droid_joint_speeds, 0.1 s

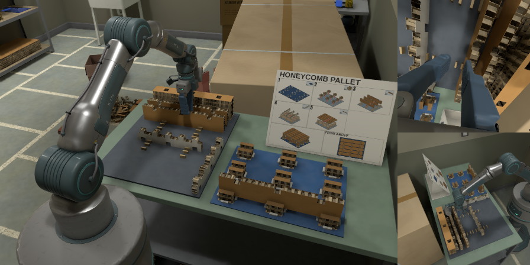R joints 12 49 76 0 55 87, 682 -138 117, 0 -1 -100, 99 -14 0, 29. Torso joints 186. Base. Camera -500 -481 872, 79 20 -58, 22 -98 -5

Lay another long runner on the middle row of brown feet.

[-0.17, 0.25, -0.48, 0.03, 0.26, 0.11, 0.68, 0.000, 0.000, 0.000, 0.00]
